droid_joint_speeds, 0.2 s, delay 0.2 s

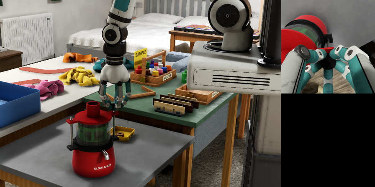R joints 8 30 133 0 17 -170, 427 -48 227, 0 0 -100, -95 31 0, 20, tips 0 -19 146, 18 -6 146, 11 15 146, -10 14 147, -17 -6 146. Torso joints 839. Base. Camera 100 1291 712, 16 -94 -31, -98 -18 3

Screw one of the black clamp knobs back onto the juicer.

[-0.01, 0.05, -0.01, 0.00, -0.04, 0.01, 0.96, 0.000, 0.000, 0.000, 0.000, 0.000, 0.000, 0.000, 0.000, 0.000, 0.000, 0.000, 0.000, 0.000, 0.000, 0.000, 0.000, 0.000, 0.000, 0.00]
